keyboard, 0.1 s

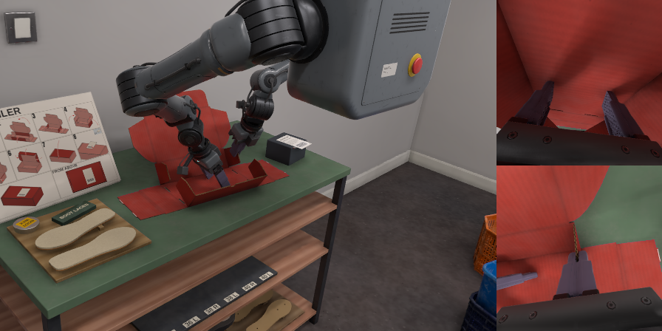R 15 634 1460, -30 88 36, 77 0 63, 3. L -35 688 1350, 40 86 32, -63 0 78, 74. Base. Camera 707, 4 42 91, 100 -9 0

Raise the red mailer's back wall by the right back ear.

L> z2
